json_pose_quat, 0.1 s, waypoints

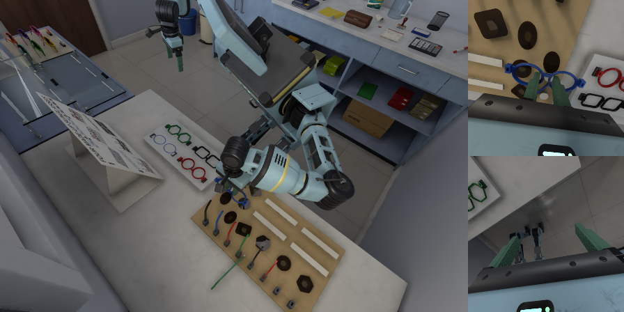R 401 -278 204, 0 0 -100, 0 -100 0, 110. L 465 338 71, 0 1 -100, 29 -96 -1, 25. Base. Camera 702 662 793, -35 -49 -80, -85 52 6
{"right": {"position": [0.401, -0.278, 0.204], "rotation": [0.001, 1.000, 0.000, 0.000], "gripper": 0.110}, "left": {"position": [0.465, 0.338, 0.071], "rotation": [0.003, -0.989, -0.146, 0.000], "gripper": 0.025}, "base": [0.000, 0.000, 0.000]}

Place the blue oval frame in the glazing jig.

{"right": {"position": [0.401, -0.279, 0.204], "rotation": [0.000, 1.000, 0.000, 0.000]}, "left": {"position": [0.492, 0.263, 0.070], "rotation": [-0.001, -0.989, -0.146, -0.003], "gripper": 0.019}}
